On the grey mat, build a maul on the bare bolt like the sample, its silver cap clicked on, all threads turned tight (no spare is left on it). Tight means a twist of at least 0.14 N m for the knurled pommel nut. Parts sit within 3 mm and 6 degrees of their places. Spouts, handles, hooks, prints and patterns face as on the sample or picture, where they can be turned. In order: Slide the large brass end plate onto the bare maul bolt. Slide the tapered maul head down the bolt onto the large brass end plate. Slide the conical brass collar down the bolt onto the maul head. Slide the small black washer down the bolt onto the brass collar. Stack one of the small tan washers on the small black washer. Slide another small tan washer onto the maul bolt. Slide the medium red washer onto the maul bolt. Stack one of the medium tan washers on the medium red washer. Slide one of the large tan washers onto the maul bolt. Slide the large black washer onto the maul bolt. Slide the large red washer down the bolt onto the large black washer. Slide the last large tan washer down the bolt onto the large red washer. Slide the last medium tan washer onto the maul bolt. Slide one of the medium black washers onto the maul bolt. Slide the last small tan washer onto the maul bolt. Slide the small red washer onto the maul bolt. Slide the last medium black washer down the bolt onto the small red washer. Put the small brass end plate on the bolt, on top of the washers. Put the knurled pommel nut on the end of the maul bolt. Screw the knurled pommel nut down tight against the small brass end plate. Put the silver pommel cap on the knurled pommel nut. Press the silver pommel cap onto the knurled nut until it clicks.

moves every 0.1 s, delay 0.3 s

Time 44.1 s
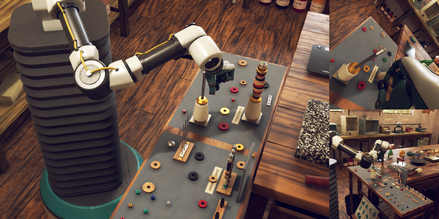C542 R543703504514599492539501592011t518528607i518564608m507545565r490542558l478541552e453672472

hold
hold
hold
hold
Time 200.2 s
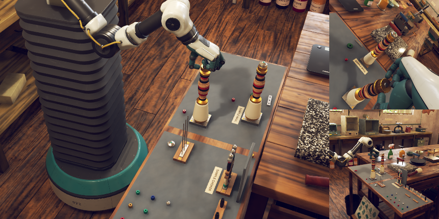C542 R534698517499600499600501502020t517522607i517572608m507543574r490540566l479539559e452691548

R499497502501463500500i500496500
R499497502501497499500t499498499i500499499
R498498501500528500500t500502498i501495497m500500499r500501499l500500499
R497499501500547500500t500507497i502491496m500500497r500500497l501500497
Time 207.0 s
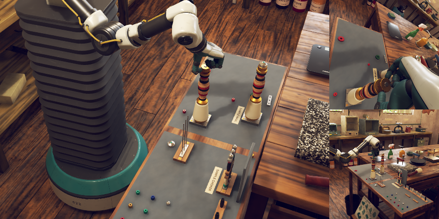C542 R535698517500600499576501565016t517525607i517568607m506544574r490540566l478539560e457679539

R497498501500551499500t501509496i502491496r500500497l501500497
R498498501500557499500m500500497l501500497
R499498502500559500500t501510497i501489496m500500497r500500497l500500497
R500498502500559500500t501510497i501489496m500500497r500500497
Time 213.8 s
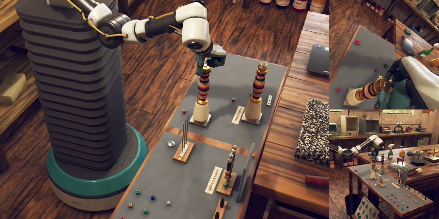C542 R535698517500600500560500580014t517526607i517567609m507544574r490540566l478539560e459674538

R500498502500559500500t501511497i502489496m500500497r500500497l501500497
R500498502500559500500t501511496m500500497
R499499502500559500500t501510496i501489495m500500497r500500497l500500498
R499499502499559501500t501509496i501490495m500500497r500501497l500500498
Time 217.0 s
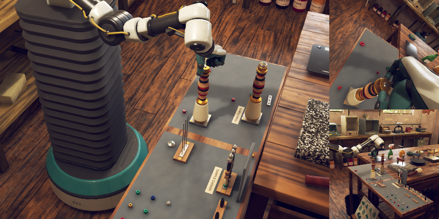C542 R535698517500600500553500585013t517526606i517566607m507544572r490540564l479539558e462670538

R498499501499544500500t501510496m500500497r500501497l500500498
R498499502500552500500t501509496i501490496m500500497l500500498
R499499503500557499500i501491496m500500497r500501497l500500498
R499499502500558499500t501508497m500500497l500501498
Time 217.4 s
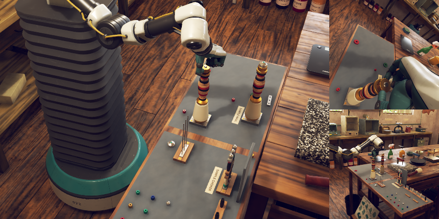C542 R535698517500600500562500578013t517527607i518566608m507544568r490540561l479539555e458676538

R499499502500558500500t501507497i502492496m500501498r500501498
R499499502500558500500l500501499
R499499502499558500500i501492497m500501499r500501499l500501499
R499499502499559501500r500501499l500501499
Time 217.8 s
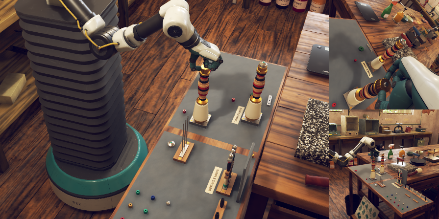C542 R534698517500600500600500506013t517527607i517566608m507544564r490541558l479539553e451691547

R499499502499559501500l500501499
R500499502499559501500
R500499502499558501500t501504498i501495498
R500499503500558501500t500501500i500499500
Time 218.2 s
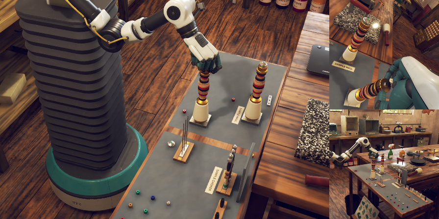C542 R534698517501600501573500431014t517527606i517566608m507545563r490542556l478541551e456693564

R499499502499545501500t500498500i500501500
R499498502499505500500t499496500i499504500
R499498501500465500500t499495500i499504500
R498498501500445500500
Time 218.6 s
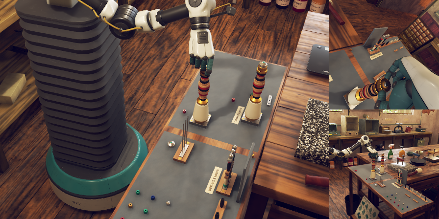C542 R534699517500600501500501400014t517527606i517566608m507545563r490542556l478541551e466683570

R498497500500442500500t500499500i500502500m500499505r500499502l501498504
R499498501500442500500m500498507r500498506l500499503
R500498501499441500500m500499508r500499505l501498506
R501499501499442500500m500500506
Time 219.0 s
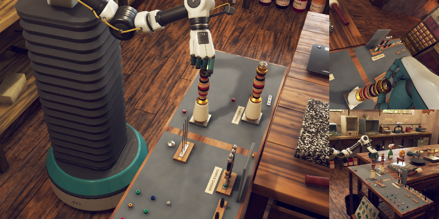C542 R534699517500600500526500403021t516522607i517570608m507545563r490542556l478541551e463687570

R501498501500441500500m500500504r500500502l500500503
R500498501501441500500m500500503r500500502l500500503
R499497501501441500500l500500502
R499498502501442500500r500500502
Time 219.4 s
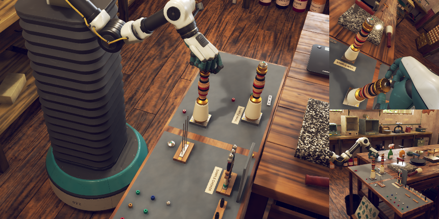C542 R534699517500600500583500444020t516522607i517571608m507543570r490541561l479539556e455693560

R500498502501443500500t501505500i501494500r500500503l500500501
R500498502501447500500
R500497502501452500500
R499497502501479500500t500501500i500499499
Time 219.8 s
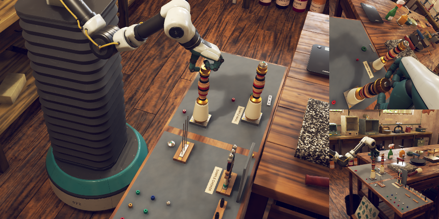C542 R534699517499600499595501532020t516522607i517572608m507543574r490541564l479539559e452687543

R498497501501514500500t499501499i500496498r500500499l501500499
R497499500500540500500t500505497i501492496m500500497r500500497l501500497
R497498501500552499500t501509496i502489495
R499498502500557499500i502490496m500500497r500500497l501500497
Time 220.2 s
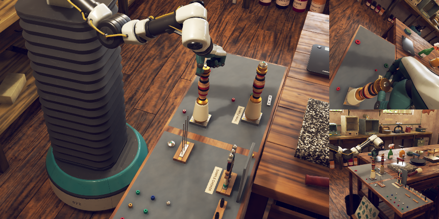C542 R535698517500600500560500580014t517526607i518567608m507543574r490541566l478539560e460673538

R499498502500558500500t501511496i502488495m500500497r500500497l501500497
R500498503500558500500m500500497
R500498502499559500500t501510496i502489495m500500497r499500497l500500498
R499498502499559501500t501508497i502489496m500500497r499500497l500500498
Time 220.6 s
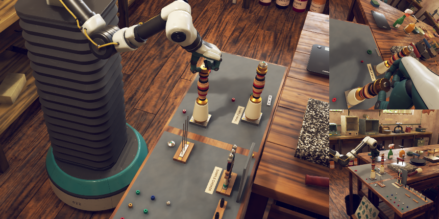C542 R534699517500600500596500526013t517526606i518566607m507543571r490540563l479539557e452688543

R499498502499558501500i502490496m500500497
R499498502500559501500t500506497i501491496m500500497r500501498l500501498
R500498503499559501500i501492497m500500497r500501498
R500498503499558501500t500504498i500495498m500500499r500501499
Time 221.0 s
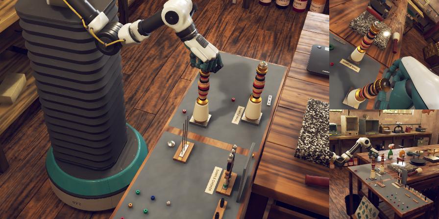C542 R534699517500600501585500448013t517527606i518566608m507543567r490540559l479539554e454694560

R500498503499558501500t500501500i500499500m500500501r500499501l500499501
R499498502500546501500t500498500i500501500m500500502
R500498502500505501500t500496500i500503500
R499499501500466500500t500494501i500505500
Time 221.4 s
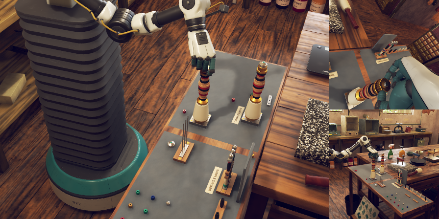C542 R534699517501600500520500402013t517527607i517566608m507543564r490541557l479540552e463686570

R498499501500446500500t500496500
R498497500499442500500t500499500m500500503r500500502l501500502
R499497500499443500500t500501499i500501499m500500505l501500503
R500498500500443500500m500500506r500501504l501499503
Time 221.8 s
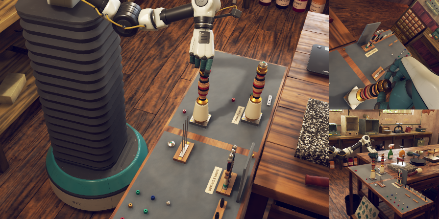C542 R535699518500600501504501400018t517523607i517569608m507543566r490540559l478539553e466684571

R501499501500443500500m500500505r500500504l500500502
R501498502500442500500r500501503l500500502
R499498502500442500500r500500502l500500502
R499497502501443500500m500500501r500500502
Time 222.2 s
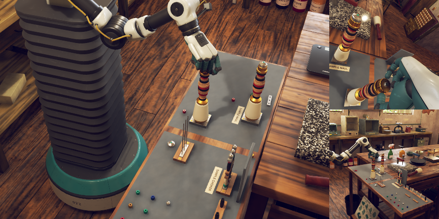C542 R534699517500600500575500434021t517522607i517572608m507543571r490540561l479539556e456693564

R499498501501443500500r500500502l500500502
R500498501501444500500t500505500i500495500
R500498501501446500500
R500497502501451500500i500495500
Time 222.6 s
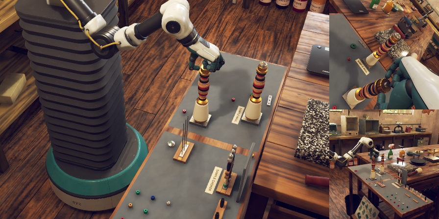C542 R534699517499600499600501509020t517522606i517572608m507543574r490540565l479538558e452690547

R499497502501468500500
R498497502501486500500t500499499
R498498502500497500500t500503498i501494497m500500498r500500498l500501498
Rt501508497i502491496m500500497r500500497l501500497
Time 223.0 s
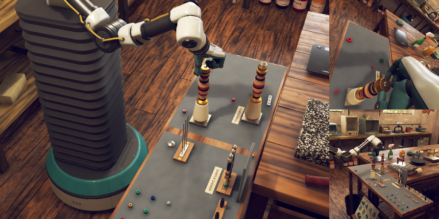C542 R535699517500600499567501574014t517526607i517568608m507543574r490540566l478539559e459676538

Rt501509497i502490496m500500497l501501497
Rt501511497i502489496m500500497r500500497l501501497
R499498501500509500500m500500497r500500497
R499498501500527500500m500500497l500500498
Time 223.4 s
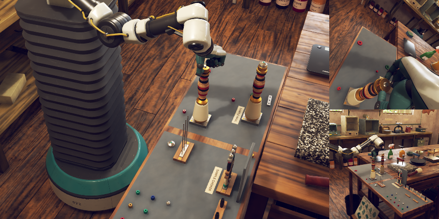C542 R535699517500600500557500582013t517526606i517566607m507543572r490540564l479539558e461672538

R498499501499543500500t501510496m500500497r500500497l500500498
R498499501500552500500t501508497i501491496m500500497l500500498
R498499502500556499500t501507497i501492496m500500497r500501497l500501498
R499499502500557499500t501506497i501492497m500500497l500501498
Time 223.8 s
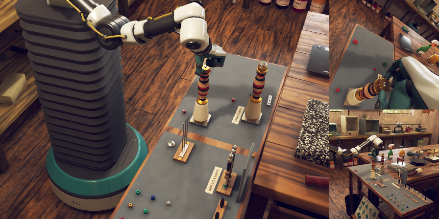C542 R535699517500600500569500572013t517527607i518566608m507543569r490540561l479540555e458677538

R500499502500558500500i501493497m500501498r499501498
R500499502500558500500t500505498m500501498l500501499
R499499502499558500500m500501499r499501499
R498499502499557501500m500501499
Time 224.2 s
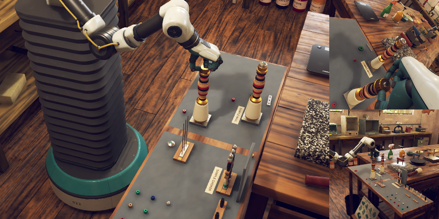C542 R534699517500600500600500505013t517527607i517566608m507543565r491541558l479541552e451691547

R499499503499557501500r500502499
R500499503499558501500
R500499502499557501500t501503498i501495498r500501500
R500499502499557501500t500501500i500499500r500499500
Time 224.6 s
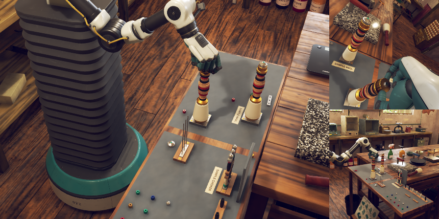C542 R534699517500600501573500431013t517527607i517566608m507545563r490542557l478542551e456693564

R499499502499547500500t500499500i500501500
R499498502499508500500t499496501i499503500r500499500
R499499501500468500500t499495500i499504499
R498498501500446500500
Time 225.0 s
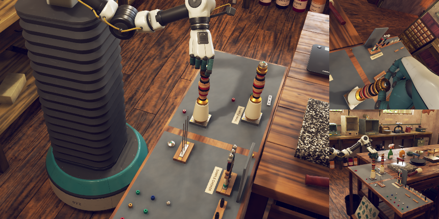C542 R534699517500600501501501400014t517527606i517566608m507545563r490543556l478542551e466683570

R498497500500442500500i500503500m500499503r500499502l500499502
R499497501499441500500t501500500m500498507r500499504l501498503
R500498500499441500500m500498507l501498505
R501499501500441500500m500499507r500499506l500499503
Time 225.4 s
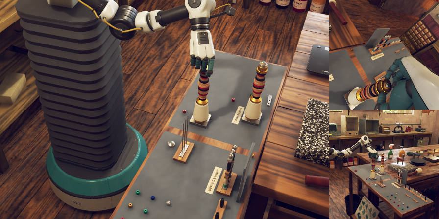C542 R534699517500600501523501403021t516522607i517570608m507545563r490542556l478542551e463687570

R501498501500441500500m500500505
R500498502500442500500r500500504l500500502
R499498502501441500500r500500502
R499498502501441500500r500500502
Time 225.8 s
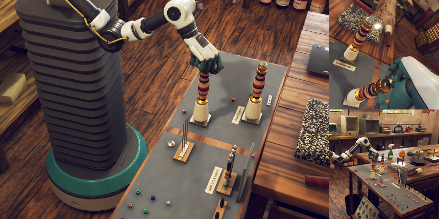C542 R534699517500600500587500451020t517522607i517572608m507543570r490541561l479539555e454693560

R499497501501442500500t500505500i500495500m500500501l501500503
R500497501501447500500
R500497502501451500500i500495500
R499498502501476500500i500497500
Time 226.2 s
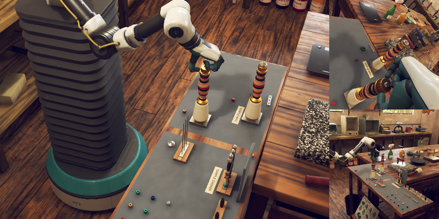C542 R534699517500600499595501530020t517522607i517572608m507543574r490540565l478539557e452687543

R499498502500510500500t500499499i501497499
R497498501500538500500t500503498i501494497m500500498r500500498l500500498
R497498501500551500500t501508496i502491495m500500497r500500497
R498498501500556499500t501510497i501491496m500500497l501500497
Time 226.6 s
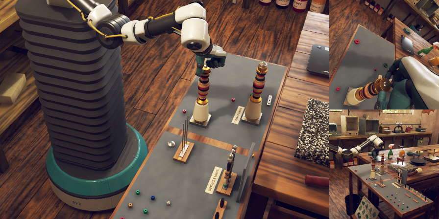C542 R535699517500600500561500580014t517526607i517567608m507543574r490540566l479539560e460674538

R500498502500558499500t502511497i502489496m500500497r500500497
R500498502500558500500m500500497r500500497l501500497
R500498502500559500500t501511496m500500497r500500497
R499498502499559500500t501509496m500500497r500500497l500500498
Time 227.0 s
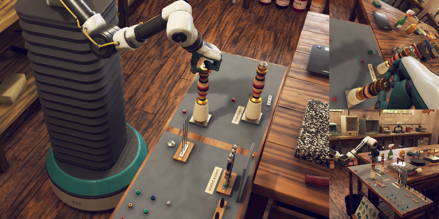C542 R534699517500600500596500528013t517526606i518566607m507543572r490540564l479539558e452688543

R499499502499559501500t500508497i501491496m500500497r500500497l500500498
R499499502499559501500t501506497i501492496m500500497l500500498
R499499503499559501500t501505498i501493497m500500497r500501498l500501498
R500499503500558501500t500503499i500495498
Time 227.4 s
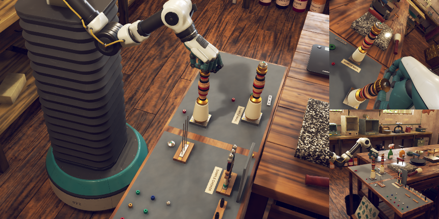C542 R534699517501600501586500450013t517527607i518566608m507543568r490540560l479540555e454694560

R500499503500559501500t500501500i500498500m500500501r500500501l500500501
R500498502499548501500t499499500i500501500m500500502
R500498502499510501500t499496500i500503500
R499498501500470501500t500494501i500505500
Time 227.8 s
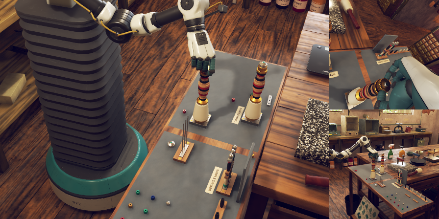C542 R534699517501600501522500402013t518527607i517566608m507543564r490540558l479540552e463687570

R497498501500448501500t500496500
R497497501500444500500t500499500i500503500m500500503r500500502l500500502
R499498501500443500500t500501499i500501499m500500505l501499503
R501498500500443500500m500500506l501498503
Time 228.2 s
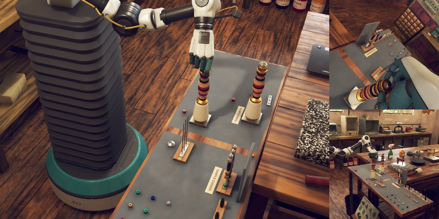C542 R535699518500600500502500400018t517523607i517569609m507543566r491540559l479540554e466683571

R501499500500444500500m500500505r500500502l501499503
R500498501500444499500l500500502
R500498502500443499500r500500502
R499498502500444500500r500500502l500500501
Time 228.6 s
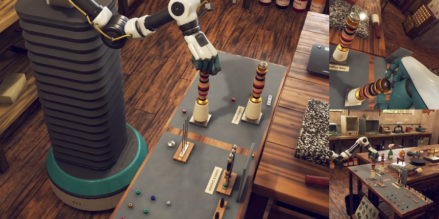C542 R534699517499600500573501431020t517522607i517572608m507543571r491540561l479539556e457693564

R500498501500443500500l500500501
R500498501501444500500t500505500i500495500r499500502
R500498501501445501500
R499497502501449500500i500495500
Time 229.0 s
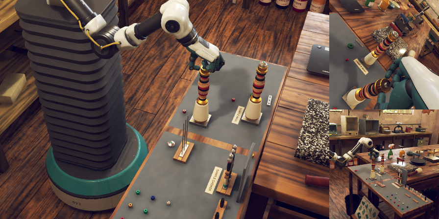C542 R534699517500600499600500503020t517522606i517572608m507543574r491540564l479539558e451691548

R499497502501467500500t500499500i500499500
Rt500501499i501496498m500500499r500501500
R498498502500498500500t500506497i501493496m500500497r500501498l501501498
Rt501510496i502490495r500500497
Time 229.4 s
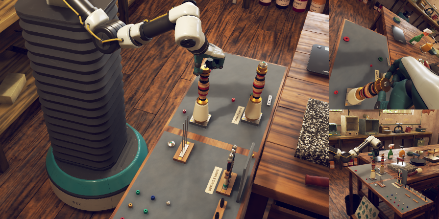C542 R535699517500600499570501571014t517526607i517568608m507543574r490540565l479539559e458677538

Ri502491497m500500497r500500497l501500497
Rt501511496i502489496m500500497r500500497l501500497
R500498501500511500500m500500497r500500497
R499498501500531500500m500500497r500500497l500500498
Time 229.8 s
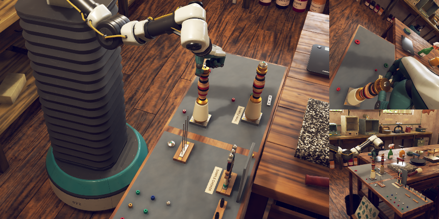C542 R535699517500600500561500579013t517526606i517566607m507543571r490540564l479539558e459674538

R498498501500547500500t501510496m500500497r500501497l500500498
R497498502500554500500
R498498502500556500500t501509496i501490496m500500497r500501498l500501498
R499499502500557500500t502509496r500501498
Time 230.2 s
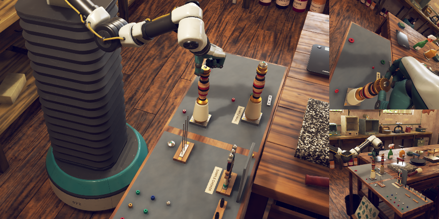C542 R535699517500600500569500572013t517527606i518566608m507543568r490540561l479539555e456679538

R500498502499550500500t503508496i501491496m500501498
R500498501500496500500t506508497r500501499l500501499
Rm500501499r500501499
R498499497500482500500m500501499l500501499
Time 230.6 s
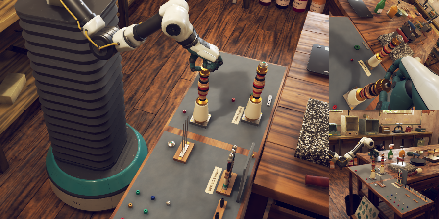C542 R534699517500600501600500496013t513527607i518567608m507543564r490541557l479540552e451692549

Rt500508497r499501499
hold
hold
Ri502492496
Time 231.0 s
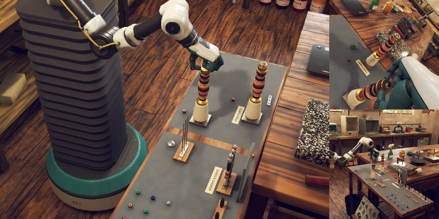C542 R534699517500600500600500499014t519526606i517566608m507544563r490542556l478541551e451691548

Rt499504498i501494498
Rt499503499i500496499
R499499502500498500500t500501500i500499500
R499499503500497500500t500498500i500502500
